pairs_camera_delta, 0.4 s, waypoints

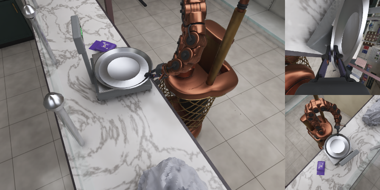R 31 -111 1109, -70 15 70, -59 -67 -44, 6. Camera 1891, 0 -59 -80

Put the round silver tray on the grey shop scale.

position x=-3 y=-6 z=+5 rotation rx=+0.5 ry=+0.3 rz=+0.4 grip=+18
